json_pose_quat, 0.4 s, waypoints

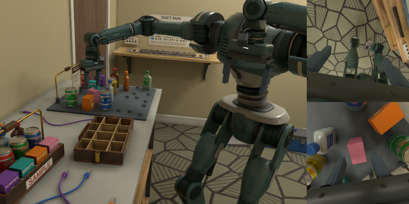R 408 -561 916, 1 0 -100, 99 15 1, 52. L 321 145 1092, 0 0 -100, 0 -100 0, 110. Base. Camera 1029 528 1304, -64 -68 -35, -75 66 6
{"right": {"position": [0.408, -0.561, 0.916], "rotation": [0.003, 0.654, 0.757, 0.002], "gripper": 0.052}, "left": {"position": [0.321, 0.145, 1.092], "rotation": [0.001, 1.000, 0.001, 0.000], "gripper": 0.110}, "base": [0.000, 0.000, 0.000]}

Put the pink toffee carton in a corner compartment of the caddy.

{"right": {"position": [0.408, -0.560, 0.879], "rotation": [0.003, 0.654, 0.757, -0.001]}}
